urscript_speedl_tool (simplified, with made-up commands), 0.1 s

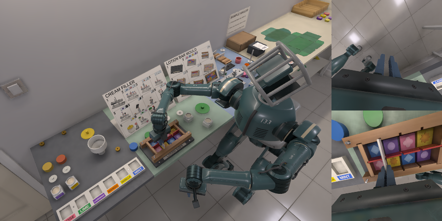R -71 971 650, 0 100 0, 79 0 62, 3. L 75 962 353, 0 100 1, -98 0 20, 13. Base. Camera 1056, -3 73 68, 100 5 0

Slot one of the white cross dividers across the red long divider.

right: speedl(in_tool([-0.001, -0.001, 0.012, 0.00, 0.00, 0.00]), a=5)
right: rq_move(254)
left: speedl(in_tool([0.000, 0.000, 0.000, 0.00, 0.00, 0.00]), a=5)
left: rq_move(225)
set_base([0.000, 0.000, 0.00])
